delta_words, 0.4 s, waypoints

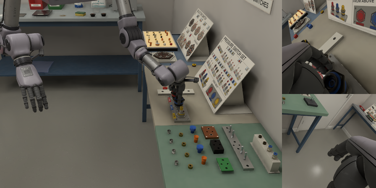R -382 568 962, 0 100 0, 56 0 -83, 96, tips 15 -12 123, 26 105 124, 5 106 125, -16 106 122, -40 102 103. L 196 715 1250, 0 100 0, -13 0 -99, 59, tips 15 -9 125, 24 -83 125, 5 -83 125, -11 -40 66, -27 -38 59. Base. Camera 781, 1 49 87, 100 -1 0

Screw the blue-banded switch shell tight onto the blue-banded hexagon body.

R tipaway 0t500500500i500500500m500500500r500500500l500500500 L down 3 ccw 1 close 14t500493500i500508500m500508500r500499499l500500500 B500500500
